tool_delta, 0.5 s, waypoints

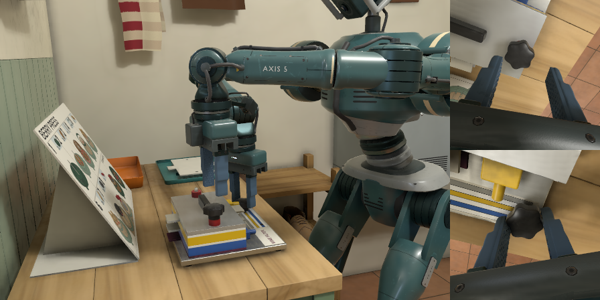R 29 339 930, 1 100 0, -71 1 70, 36. L -28 234 731, -1 100 1, 40 1 -91, 50. Base. Camera 381, -1 23 97, 100 4 0

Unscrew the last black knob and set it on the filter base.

R500500503500500500514 L498494500500500503500
